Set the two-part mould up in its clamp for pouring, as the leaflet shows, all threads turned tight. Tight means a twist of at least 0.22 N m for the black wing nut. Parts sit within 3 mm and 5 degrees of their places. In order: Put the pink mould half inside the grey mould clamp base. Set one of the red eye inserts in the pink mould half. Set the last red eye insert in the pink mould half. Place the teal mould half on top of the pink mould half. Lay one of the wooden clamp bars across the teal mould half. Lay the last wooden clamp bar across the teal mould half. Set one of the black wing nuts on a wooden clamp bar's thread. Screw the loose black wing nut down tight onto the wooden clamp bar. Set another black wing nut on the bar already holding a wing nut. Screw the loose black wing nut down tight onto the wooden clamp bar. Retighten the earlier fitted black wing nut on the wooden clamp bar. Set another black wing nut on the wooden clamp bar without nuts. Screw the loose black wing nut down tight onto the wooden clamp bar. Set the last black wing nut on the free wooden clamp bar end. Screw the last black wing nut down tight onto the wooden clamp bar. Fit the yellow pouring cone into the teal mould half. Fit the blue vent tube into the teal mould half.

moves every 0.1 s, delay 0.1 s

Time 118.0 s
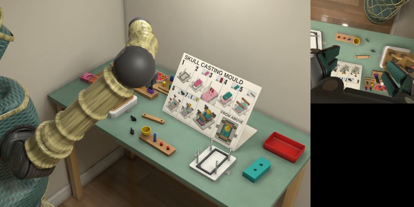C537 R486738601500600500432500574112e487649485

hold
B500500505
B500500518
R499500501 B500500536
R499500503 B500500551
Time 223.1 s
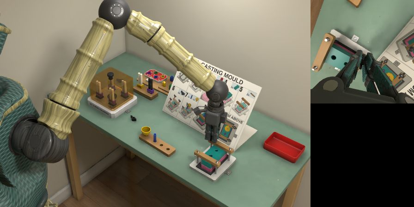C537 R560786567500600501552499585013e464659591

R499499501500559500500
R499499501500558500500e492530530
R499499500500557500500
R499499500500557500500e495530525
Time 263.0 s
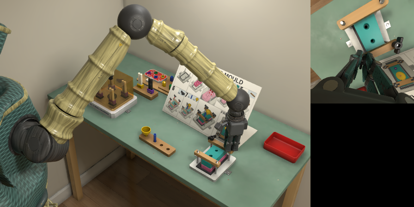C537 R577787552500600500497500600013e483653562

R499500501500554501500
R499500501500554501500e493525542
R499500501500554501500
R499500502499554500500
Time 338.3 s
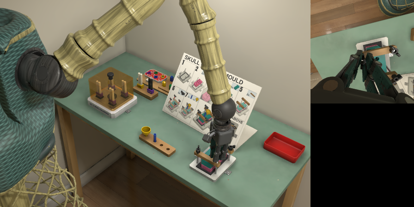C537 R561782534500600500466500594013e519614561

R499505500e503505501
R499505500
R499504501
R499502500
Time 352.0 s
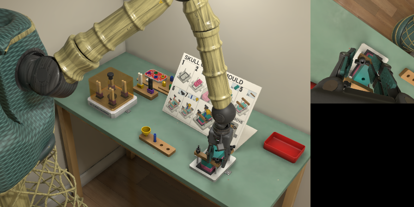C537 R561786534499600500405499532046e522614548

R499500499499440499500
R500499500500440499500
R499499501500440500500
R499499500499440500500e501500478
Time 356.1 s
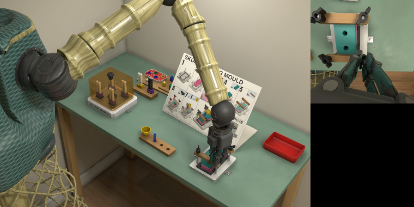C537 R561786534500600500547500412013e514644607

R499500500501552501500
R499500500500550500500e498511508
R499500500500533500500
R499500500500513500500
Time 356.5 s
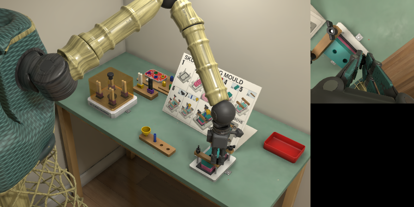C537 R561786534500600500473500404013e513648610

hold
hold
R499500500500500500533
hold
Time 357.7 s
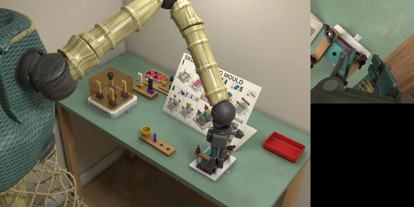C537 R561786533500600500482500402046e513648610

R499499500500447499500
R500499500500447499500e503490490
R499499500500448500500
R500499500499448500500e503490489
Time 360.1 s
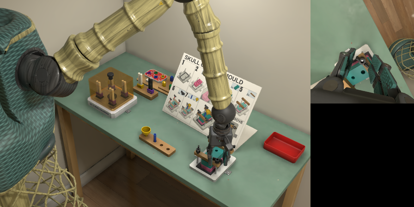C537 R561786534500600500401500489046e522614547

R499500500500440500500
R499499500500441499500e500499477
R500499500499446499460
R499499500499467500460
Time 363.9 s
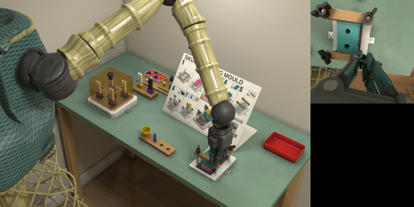C537 R561786534500600500556500417013e514644606

R499500500500552500500
R499500500500552500500e498510507
R499500500501551500500e498510507
R499500500501535500500
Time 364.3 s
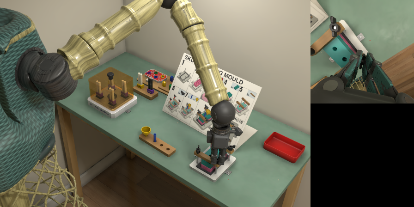C537 R561786534500600499483499401013e513648611

R499500500500515500500
hold
hold
R499500500500500500533
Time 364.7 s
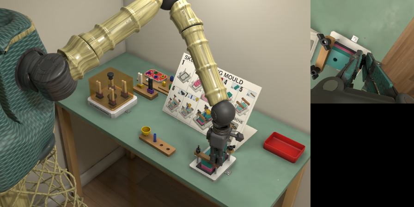C537 R561786534500600500453500412013e513650612

hold
hold
hold
R500499500500498500500
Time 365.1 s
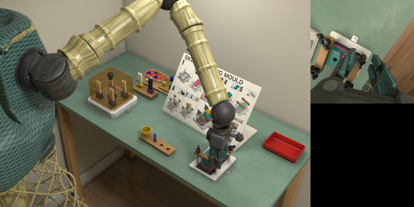C537 R561786534500600500453500412046e513650612

R500499500500482500500
R500500500500462500500e502495495
R499500500500450500500
R499499500500448500500e502492493
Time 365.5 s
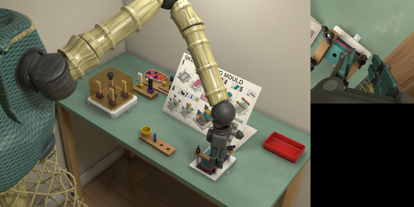C537 R561786533500600500479500402046e513648610

R499499500500448499500
R499499500500448499500e502491492
R499499501500447500500
R500499501499447500500e503489490
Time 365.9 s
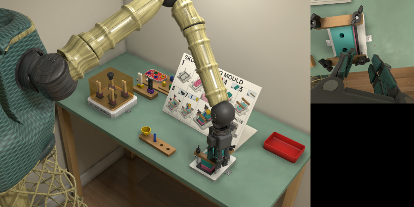C537 R561786533500600500553500415046e514644607

R500499500499447499500e503488488
R500500499500448499500
R499500500500448500500e504487484
R499499501500447500500
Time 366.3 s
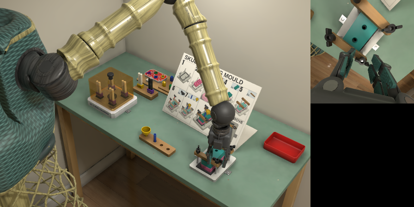C537 R561786534501600500597499477046e516639601

R499499501500448500500e504486483
R499499500499448500500
R500499500499446499500e504485479
R500499500500447499460
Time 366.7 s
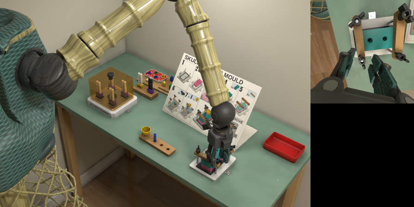C537 R561786534500600500585500552046e517633593

R499499500500464500460
R499499500500485500460
hold
R499499501500502500500
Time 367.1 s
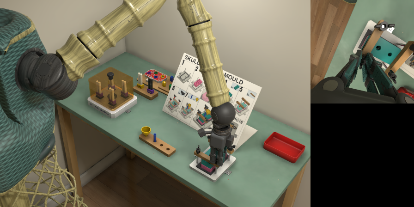C537 R561786534500600500547499588013e519628585

R499499501500520500500e497508514
R499499501500541500500
R499499501500553500500e495519527
R499500501501555500500
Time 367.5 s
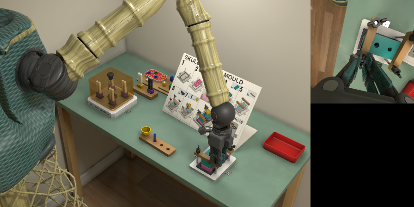C537 R561786534500600500570500571013e518630590

R499500501501554500500e495518524
R499500500501554501500
R499500501500554501500e496516518
R499500501500553500500e496515516
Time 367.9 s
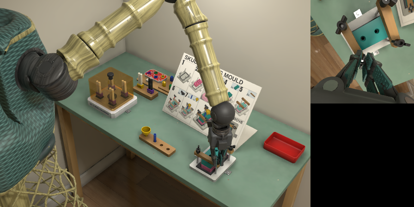C537 R561786534500600500600500498013e516638600

R499500501500552500500e496514515
R500500500500552500500e497513513
R500500500501552500500e497512512
R500500500501551500500
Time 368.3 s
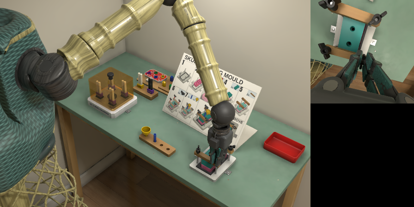C537 R561786534500600499570499429013e514643606

R500500500500552500500e497509509
R500500500500543500500
R500500501500523500500
hold
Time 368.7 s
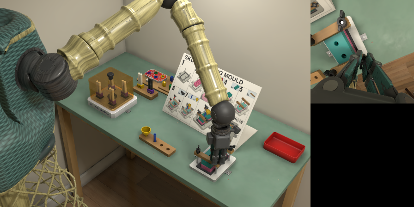C537 R561786534500600499507499400013e513647610

R499500500
hold
R499500500500505500500e500503501
R499500500500514500500e499505503
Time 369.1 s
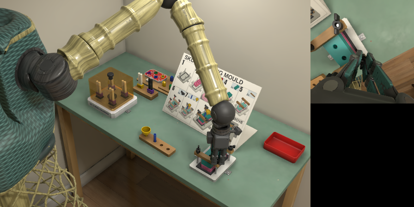C537 R561786534500600499501499400013e513647610

R499500500500521500500
R499500501500524500500e500505502
R499500500501521500500
hold
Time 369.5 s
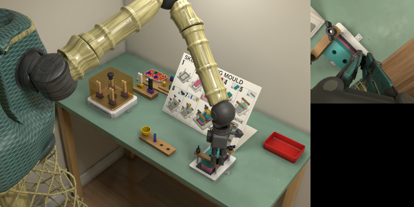C537 R561786534500600499476499403013e513649611

R499500500500505500500
hold
hold
R499500500500502500517
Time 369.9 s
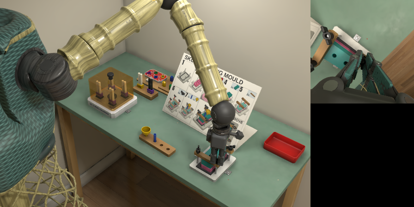C537 R561786534500600500468500405013e513649611

hold
hold
hold
hold
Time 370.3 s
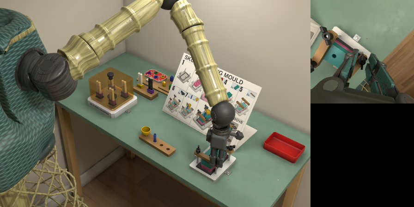C537 R561786533500600500467500406030e513649611

hold
R500494500500499500504
R500488501500497500500e495495504
R498481501500496500500e491490506
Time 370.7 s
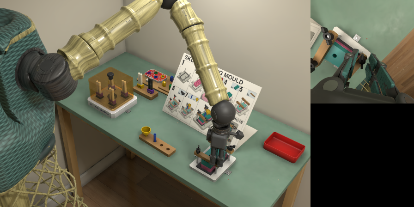C537 R561785533500600500467500405034e513648611

R496477502500492500500e489486505
R492481506500477500500e489482502
R488489510500462500500e489481502
R483496514499454500500e489481501
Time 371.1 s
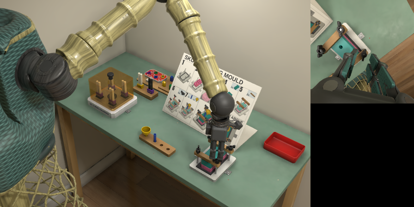C537 R559777535500600500492500400034e509643613

R481499515499450500500e489481500
R481499515500449500500e489482500
R481499515500449500500e490483498
R481500515500449500500e491483497
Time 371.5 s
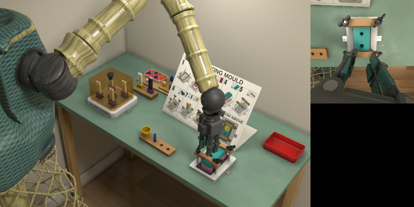C537 R551777542500600500561499421034e504635613

R482501515500450500500e492483496
R485505513500459500500e496489496
R489511509500471500500
R493517505500484500500
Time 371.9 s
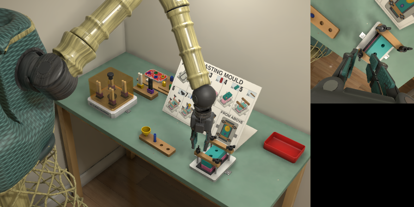C537 R545778548501600500597499474034e500628612

R497519502
R500515500
R500508500500500500466
hold
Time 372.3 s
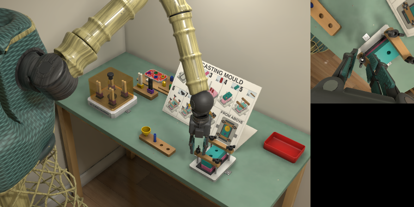C537 R544785548500600500599500483034e504631610

R499500500
hold
hold
hold
R499500500500512500500e498504505
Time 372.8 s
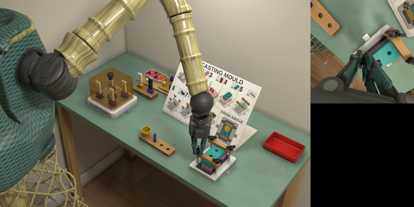C537 R544786548500600500599500483013e505631609

R499500500500524500500
R500500500500528500500
R500500500500527500500e498504505
R500500500500518500500
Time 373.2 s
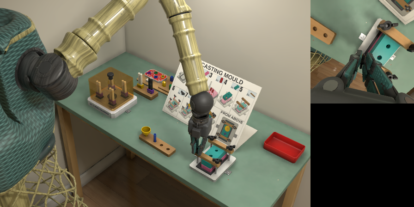C537 R544786549500600500589500454013e504632611

hold
hold
hold
R500500500500514500500
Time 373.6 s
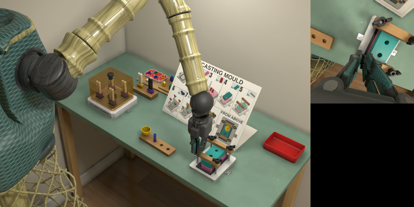C537 R544786549500600500584500445013e504633612

R500500500500525500500e499503503
R500500500500520500500
hold
hold
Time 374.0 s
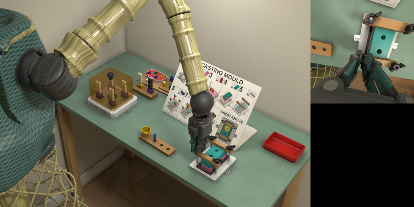C537 R544786549500600500569500428013e503634613

hold
R499499500500502500517
hold
hold
